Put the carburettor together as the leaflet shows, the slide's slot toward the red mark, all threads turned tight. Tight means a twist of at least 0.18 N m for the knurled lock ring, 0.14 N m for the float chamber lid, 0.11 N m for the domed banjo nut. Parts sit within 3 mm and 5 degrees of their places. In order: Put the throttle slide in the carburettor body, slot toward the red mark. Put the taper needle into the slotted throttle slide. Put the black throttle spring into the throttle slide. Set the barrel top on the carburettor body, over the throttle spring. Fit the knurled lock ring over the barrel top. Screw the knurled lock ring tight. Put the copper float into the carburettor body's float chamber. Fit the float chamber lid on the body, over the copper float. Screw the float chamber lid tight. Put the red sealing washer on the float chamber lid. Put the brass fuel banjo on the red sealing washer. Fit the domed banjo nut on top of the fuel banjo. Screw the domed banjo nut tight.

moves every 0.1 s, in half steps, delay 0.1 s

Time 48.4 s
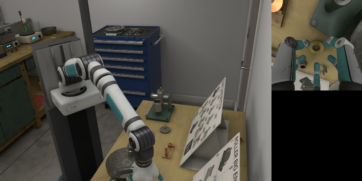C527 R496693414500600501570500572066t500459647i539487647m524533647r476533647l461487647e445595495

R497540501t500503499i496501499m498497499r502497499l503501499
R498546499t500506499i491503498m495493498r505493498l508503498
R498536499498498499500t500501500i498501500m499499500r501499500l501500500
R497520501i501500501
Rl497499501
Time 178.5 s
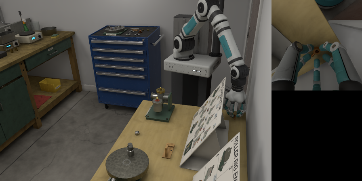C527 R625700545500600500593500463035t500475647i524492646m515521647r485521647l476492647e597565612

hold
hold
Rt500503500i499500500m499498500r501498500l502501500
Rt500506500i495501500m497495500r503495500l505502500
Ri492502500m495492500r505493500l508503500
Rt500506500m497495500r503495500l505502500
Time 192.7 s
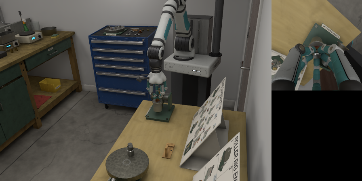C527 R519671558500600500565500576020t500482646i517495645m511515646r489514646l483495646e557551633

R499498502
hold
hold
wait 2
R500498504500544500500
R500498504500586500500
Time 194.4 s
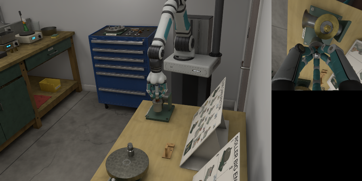C527 R519671558500600500544500410020t500482646i516494645m511514646r489515646l483495646e558550634

R501498503500606500500
R501498503500606500500
R501500503500606500500
R501500503500606500500
R501498503500606500500
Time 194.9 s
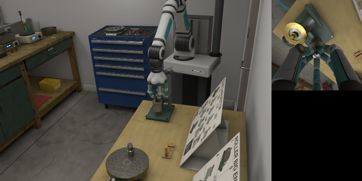C527 R519671558499600500450500413020t500482646i516494645m511514646r489515646l483495646e558550633

R499500502500606500500
R499500502500606500500
R501498503498606499500
R501500503498606499500
R499500502500606500500i493503496r507490494l510501495
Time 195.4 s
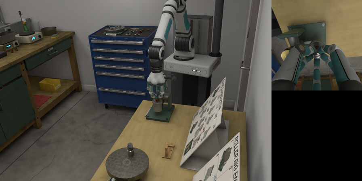C527 R519671558500600500400500493020t500482646i516494645m511514646r489515646l483495646e558551633

R499498502500606500500
R501500503500606500500
R499500502500606500500
R499500502500606500500
R499500502500604500500
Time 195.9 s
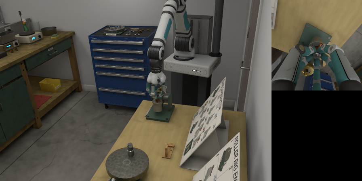C527 R519671558500600501431500573020t500482646i517495645m511514646r489515646l483494646e557551633

R501498503499576502500
R501498503499534502500
hold
hold
R499500502t500506497i495502498m494494496r505494496l506502497
Rt500501499i499500499m499499499r501498499l501500499
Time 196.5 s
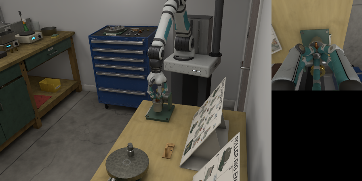C527 R519671558500600500478500598020t500482646i517495646m511514646r489515646l483494646e558551633

Rt500499500i501500500m500501500r500501500l499500500
hold
Rt500499500i501500500m500501500r500501500l499500500
Rt500499500i501499500m501501500r499501500l499499500
Rt500497500i503499500m502502500r498502500l497499500
Ri502499500l498499500
hold
Rt500499500i501500501m501501500l499500500
R500498504500488500500r500501500
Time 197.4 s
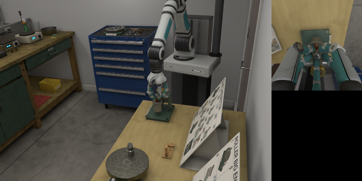C527 R519671558500600500478500598029t500478646i521493646m514518647r486518647l479493646e557551633

R500496504498448499500t500499501i501499501m500501500l499500501
R500496504499412497500t500499500
R498496504500398500500t500499500
R499498502500394500500i501500500
R499498502500394500500
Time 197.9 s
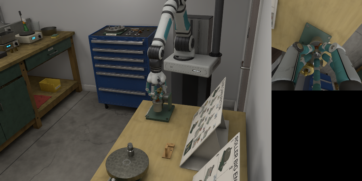C527 R519671558500600500431500572030t500477646i521493647m514519647r487519647l478493647e557550633

R499498502500394500500
R501498503500394500500
R501498503500394500500
R498498504501394498500
R498498504501394498500
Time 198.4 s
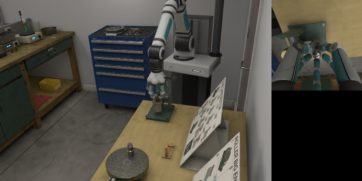C527 R519671558500600500404500473031t500476646i522493647m514519647r487519647l478493647e558550633

R499498502500394500500
R501498503498394499500
R501498503500396500500
R498498504500396500500
R499498502500394500500
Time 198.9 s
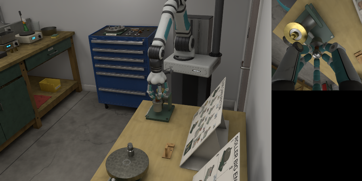C527 R519671558500600501468500405031t500476646i522493647m514519647r487519647l478493647e558550633

R499498502500394500500
R501498503500394500500
R500498504500394500500
R498498504500394500500
R498498504500394500500
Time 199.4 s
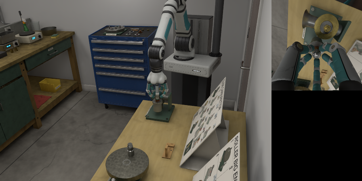C527 R519671558499600500561501421031t500476646i522493647m514519647r487519647l478493647e558550633

R499500502500394500500
R501500503500394500500
R501498503500394500500
R499498502500396500500
R498498504500396500500
